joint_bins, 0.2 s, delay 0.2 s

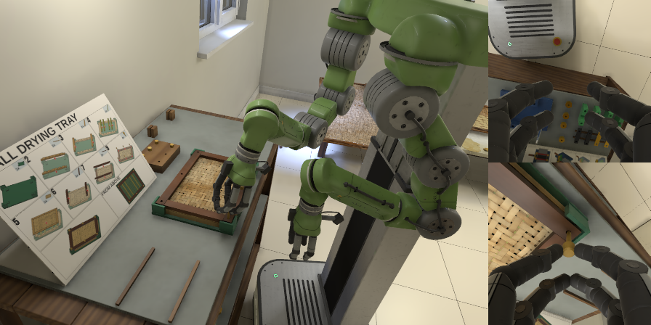R joints -51 -10 65 67 126 131 61, 404 165 99, 27 17 -95, -51 86 1, 10, tips 18 -13 147, 18 13 147, -18 7 146, -18 -6 146. L joints -4 -46 12 146 123 144 32, 192 191 -10, 0 0 -100, 7 100 0, 35, tips 19 25 146, 18 -25 147, -18 -25 147, -18 25 147. Torso joints 674. Base. Camera 410 785 665, -6 -83 -56, -100 0 10

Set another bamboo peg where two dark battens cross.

128 128 126 129 130 125 130 0 128 128 128 128 128 128 128 128 128 128 128 128 128 128 128 128 128 128 128 71 128 128 128 128 128 128 128 128 128 128 128 128 128 128 128 128
